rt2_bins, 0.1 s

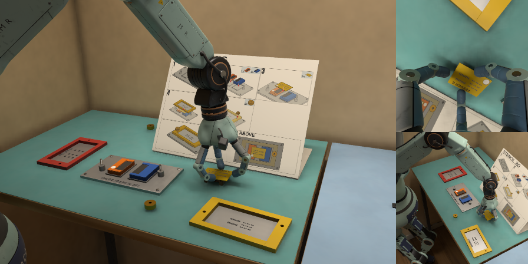R 522 47 19, 9 -9 -99, -70 71 -13, 49, tips 0 -32 135, 29 15 133, -29 15 133. Base. Camera 187 -675 457, 33 87 -38, 93 -36 -2

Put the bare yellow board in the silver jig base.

0 123 131 137 128 128 128 194 128 128 128 128 128 128 128 128 128 128 128 128
